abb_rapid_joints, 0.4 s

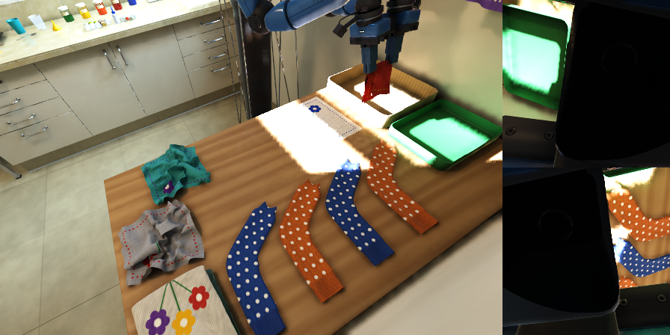R joints -36 22 95 -5 -100 -60, 529 86 216, 30 11 -95, 95 6 31, 2. L joints -4 8 116 3 -105 -82, 524 175 216, 31 -8 -95, -95 -6 -31, 2. Torso joints 770. Base. Camera 1005 -492 601, -60 21 -77, 42 90 -8
T_ROB_R: MoveAbsJ [-35.9,22.3,95.5,-4.9,-99.6,-60.2], vmax, fine, tool0;
T_ROB_R: g_MoveTo 1.8;
T_ROB_L: MoveAbsJ [-3.6,8.4,115.5,3.4,-105.4,-82.1], vmax, fine, tool0;
T_ROB_L: g_MoveTo 2.3;
Set_torso [770.0];
Set_base [0.0,0.0,0.0];

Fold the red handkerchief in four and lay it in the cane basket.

T_ROB_R: g_MoveTo 0.0;
T_ROB_L: g_MoveTo 0.0;
Set_base [0.1,13.3,0.0];
